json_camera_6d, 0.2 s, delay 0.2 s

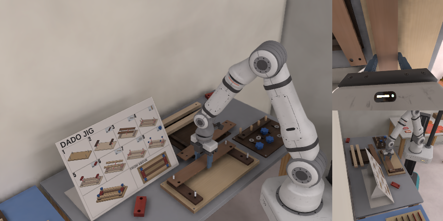R 157 215 1533, 3 84 55, 67 39 -63, 56. Base. Camera 1922, -4 -84 -55
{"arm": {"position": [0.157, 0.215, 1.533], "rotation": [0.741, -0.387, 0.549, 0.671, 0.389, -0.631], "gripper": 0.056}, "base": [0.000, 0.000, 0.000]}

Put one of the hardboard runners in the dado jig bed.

{"arm": {"position": [0.157, 0.218, 1.535], "rotation": [0.740, -0.381, 0.554, 0.673, 0.390, -0.629], "gripper": 0.046}, "base": [0.000, 0.000, 0.000]}
